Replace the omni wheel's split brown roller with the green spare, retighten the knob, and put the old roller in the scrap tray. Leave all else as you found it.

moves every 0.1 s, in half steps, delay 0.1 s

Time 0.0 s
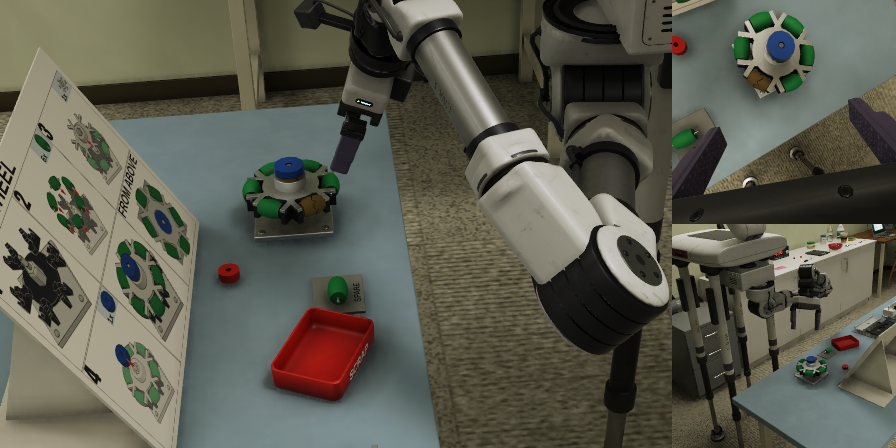C535 R493663535472588538522467592110e549654443

hold
R498500500
R494500500 B498500500
R490500500 B495500500
R488500500 B493500500
R484498498 B492500500
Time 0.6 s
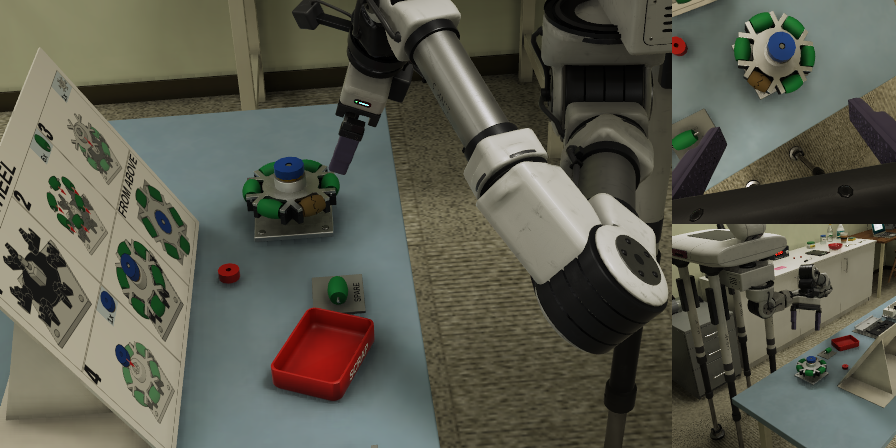C535 R493663535472588538522467592110e549654443

R480500498 B490500500
R478500500 B488500500
R474500500 B486500500
R470500498 B485500500
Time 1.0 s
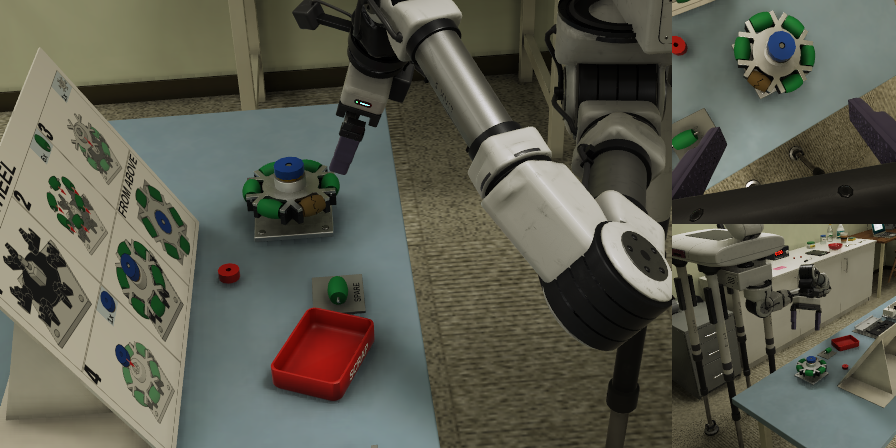C535 R493663535473588538521467592110e551654444

R470500498 B485500500
R470498498 B484500500
R468498500 B484500500
R468500500 B484500500
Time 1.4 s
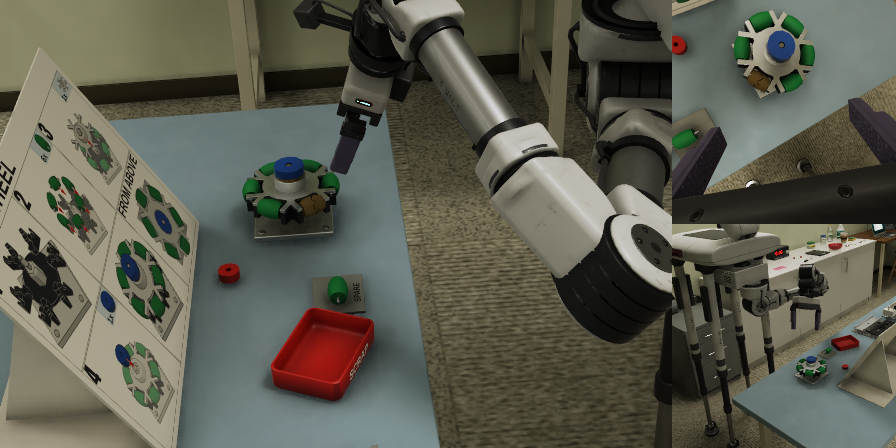C535 R493663535472588538522467592110e553653445

R468500498 B484500500
R470500498 B485500500
R472500498 B486500499
R474500500 B487500499
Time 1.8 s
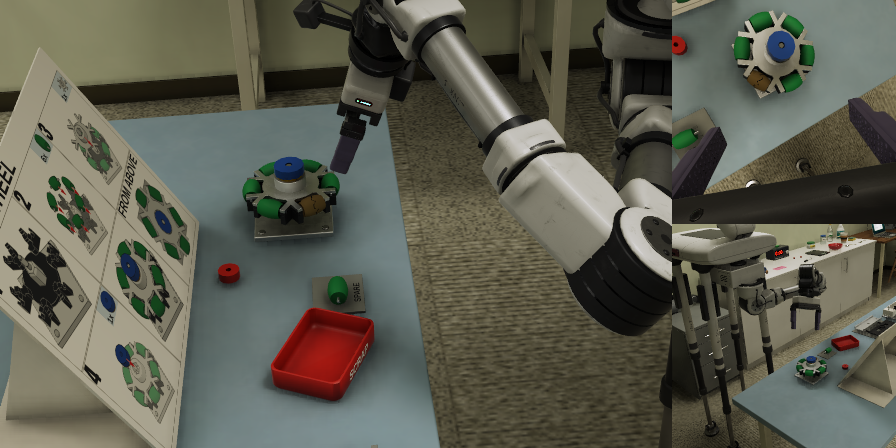C535 R493663535472588538522467592110e556652447

R476500500 B488500500
R482500500 B490500501
R484500498 B492500500
R488500500 B494500500
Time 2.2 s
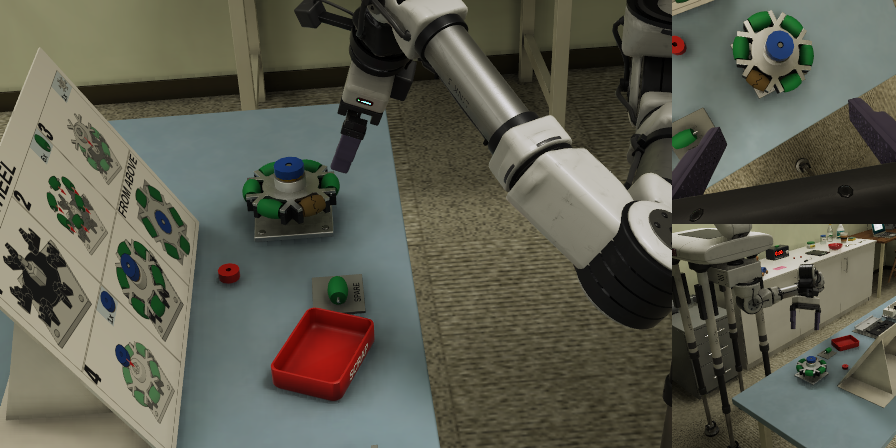C535 R493663535472588538522467592110e558652448

R492500500 B496500500
hold
hold
hold
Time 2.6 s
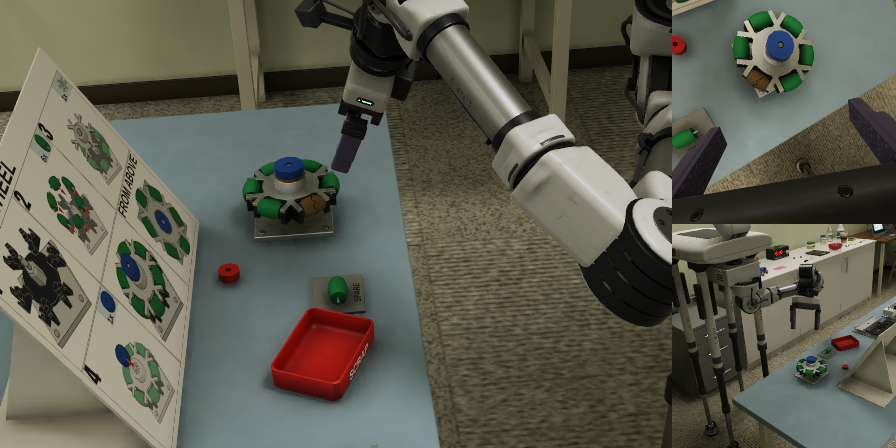C535 R493663535472588538522467592110e559651448

R490502512490508506500
R480504524480518514500
R464516542464530522500
R452530554452540528500
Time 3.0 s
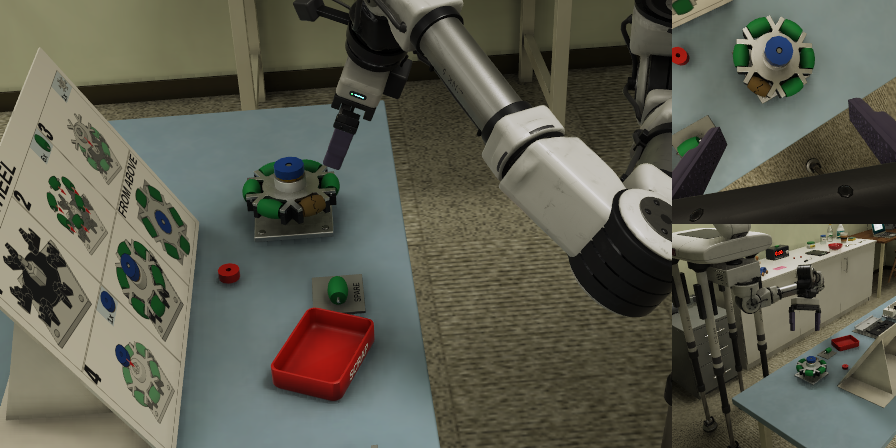C535 R492663537471589535526472592110e555648450

R450544558448542526500
R456550552454538522500
R468542538466528516500
R480530524478518510500
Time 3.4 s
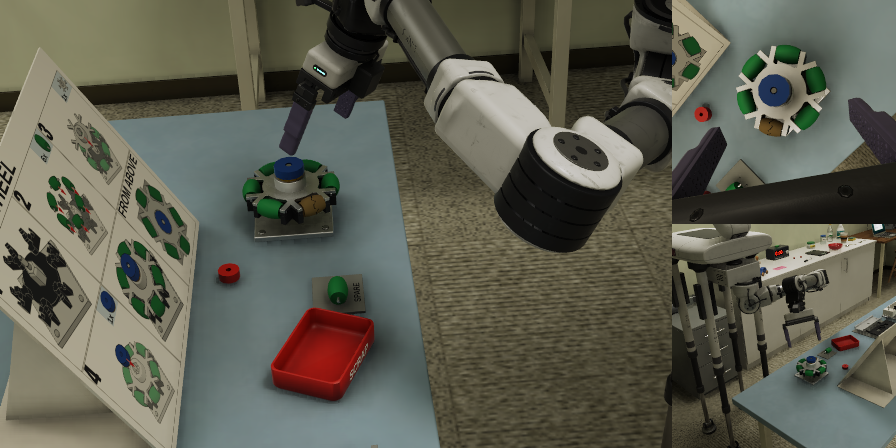C535 R481672549461591512555513582110e539637461

R490514512488510504500
hold
R500500500
hold
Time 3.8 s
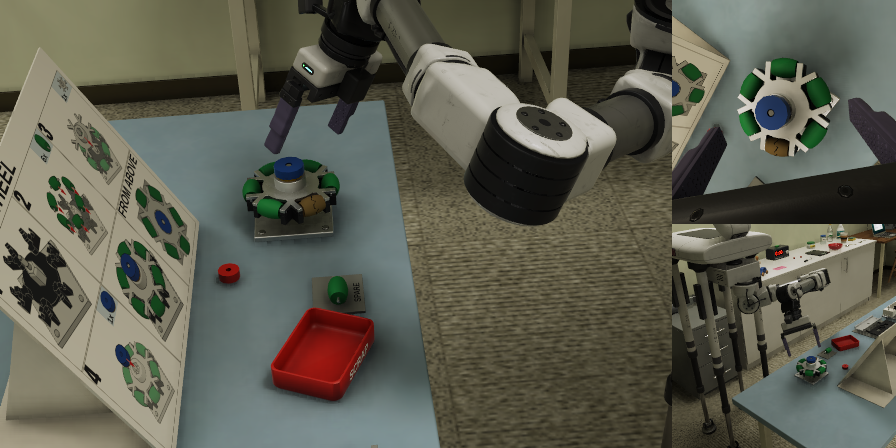C535 R479676552458590505561524575110e534635465

R500502498500502500460
R498502498494514498460
R496504498486530494460
R494504498474558486460
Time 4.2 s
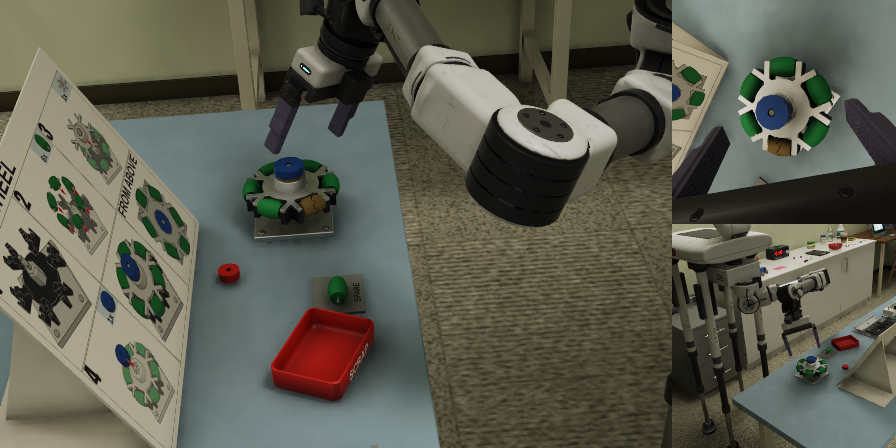C535 R478676552459591506567526570097e535635465

R490506496466582482460
R488508494466598478500e476508518
R488510494468606476500e472514520
R488510494472610476500e470516524
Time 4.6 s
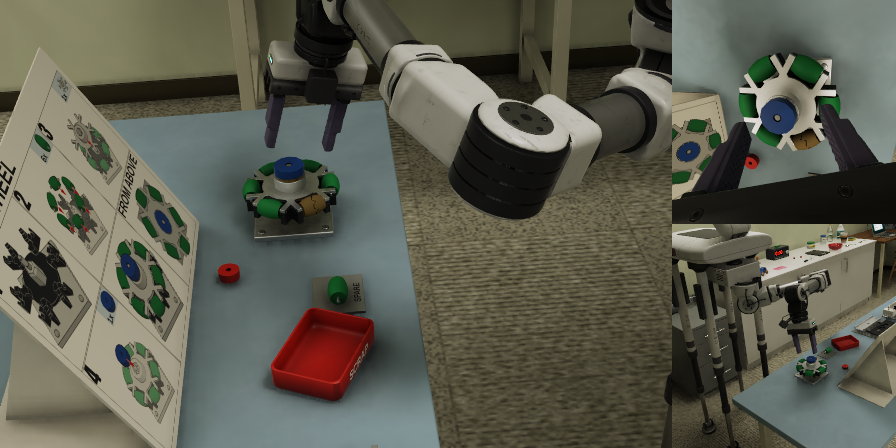C535 R476678551475597504596524512056e531635468

R488508494478610476500
R488510494484612478500
R490512494488614480500e480496522
R494516496492614486500e488494514
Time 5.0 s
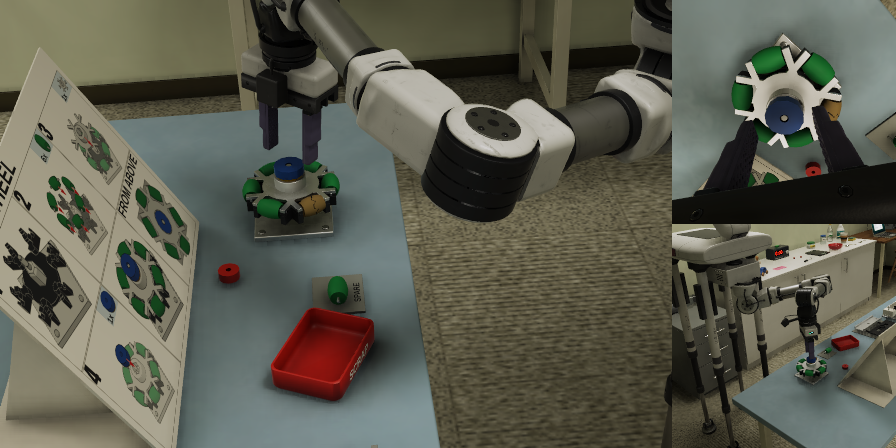C535 R474679550492600502582508443050e525639473

R496518498496612492500e490510508
R498522498498606496500
R498522500500596500500
R500518500500572500500
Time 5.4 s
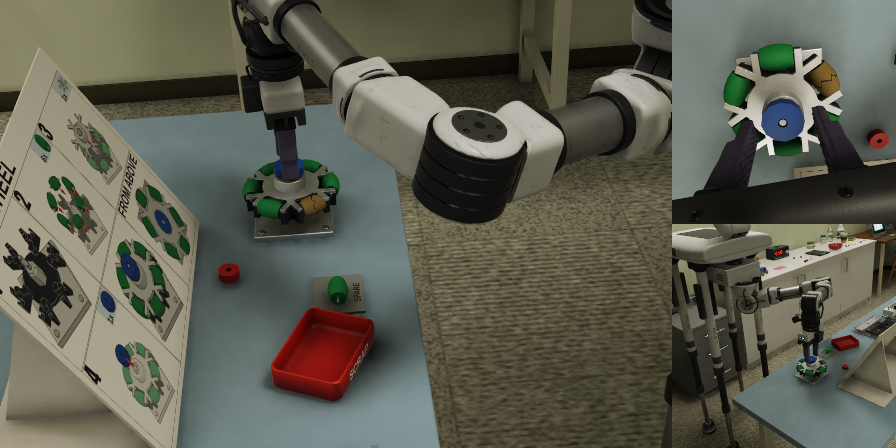C535 R473684549500600500507500400050e522640475

R500512500500544500460e502498498
R500506500500522500460e504488498
R500500500500508500460
R500498500500500500500
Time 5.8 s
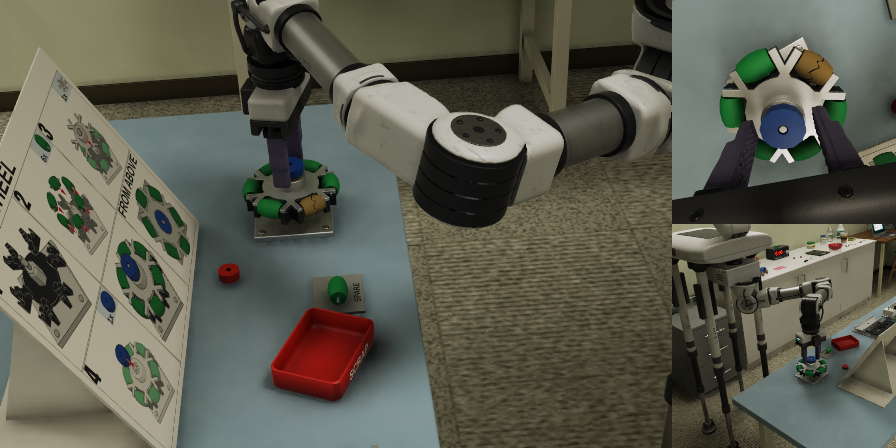C535 R473686549500600500478500402050e522641475

R500500500500498500460
hold
hold
hold
R500498500500456500500
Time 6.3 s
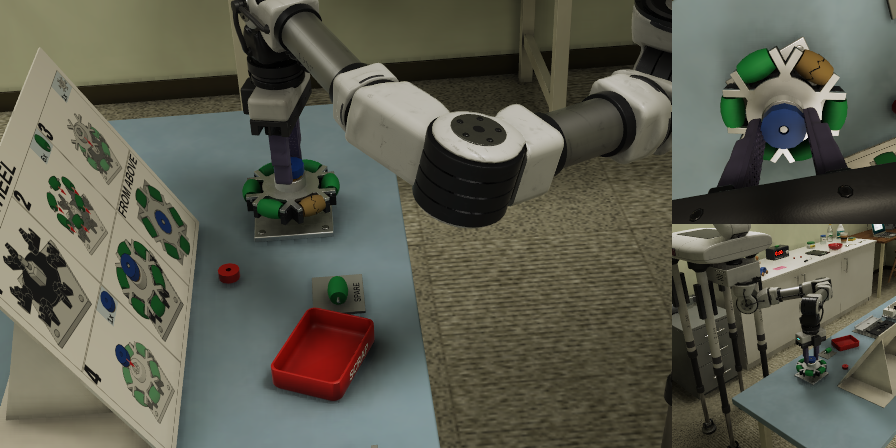C535 R473686549500600500478500402035e522641475

R500498500500410500500
R500498500498390500500
R500498500498390500500
R500500500498390500500
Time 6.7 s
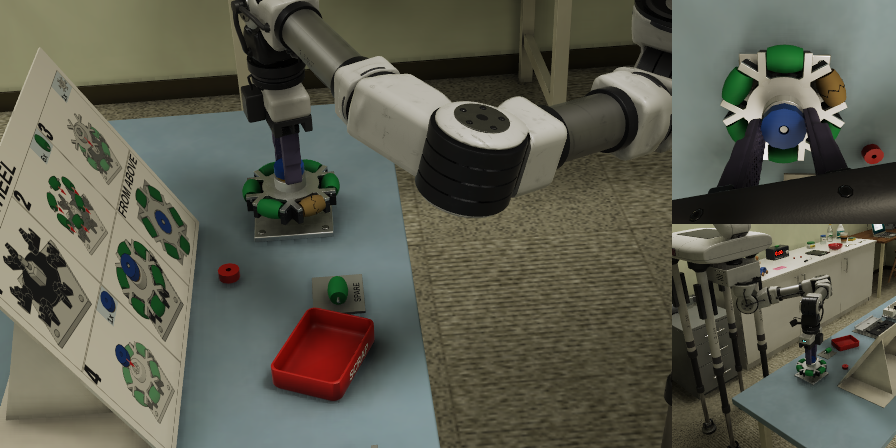C535 R473686549500600500538500408035e523639474

R500500500498390500500
R500500500500390500500
R500500500500390500500
R500500500500390500500
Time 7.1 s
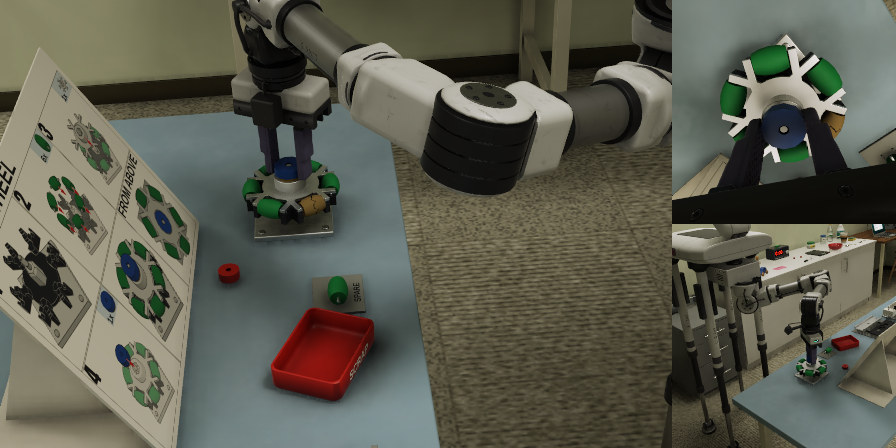C535 R473686549500600500593500463035e525633475

R500500500500390500500
R500500500498390500500
R500500500498390500500
R500500500500390500500e506480504
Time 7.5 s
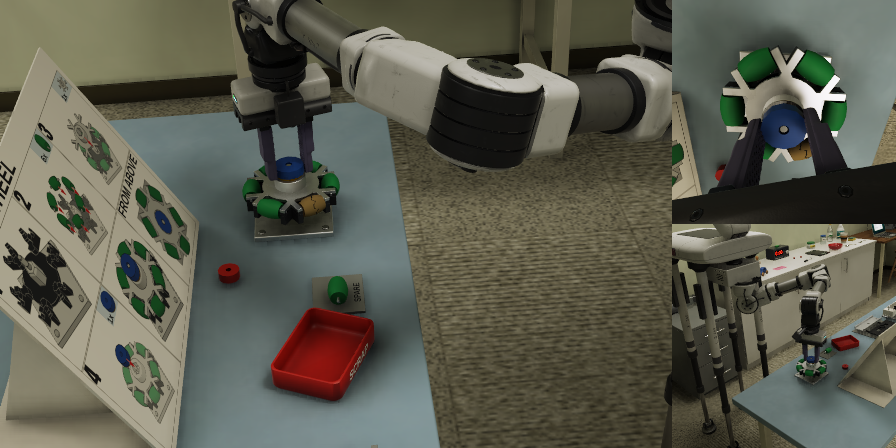C535 R473686549500600500591500542035e526627475

R500500500500390500500e500504498
R498500500500390500500
R498500500498390500500e498502500
R498500500498390500500e498508498
